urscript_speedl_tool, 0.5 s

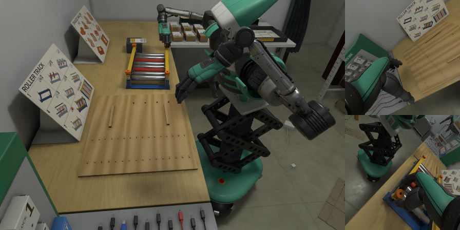R -17 602 1529, -1 100 0, 29 1 -96, 36, tips 15 22 125, 24 73 125, 6 72 125, -10 40 66, -22 39 59. L 95 408 621, 0 100 0, 99 0 10, 96, tips 15 12 123, 21 -106 124, 4 -106 125, -13 -107 122, -28 -104 102. Base. Camera 710, 3 62 78, 100 -4 0

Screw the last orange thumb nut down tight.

speedl(in_tool([0.001, -0.001, 0.006, 0.00, 0.01, 0.01]), a=5) # right
rq_move(205) # right
set_thumb([0.001, 0.024, 0.000]) # right
set_index([0.000, -0.020, 0.000]) # right
set_middle([0.000, -0.022, 0.000]) # right
set_ring([0.000, 0.000, 0.000]) # right
set_little([0.000, 0.000, 0.000]) # right
speedl(in_tool([0.000, 0.000, 0.000, 0.00, 0.00, 0.00]), a=5) # left
rq_move(0) # left
set_thumb([0.000, 0.000, 0.000]) # left
set_index([0.000, 0.000, 0.000]) # left
set_middle([0.000, 0.000, 0.000]) # left
set_ring([0.000, 0.000, 0.000]) # left
set_little([0.000, 0.000, 0.000]) # left
set_base([0.000, 0.000, 0.000])
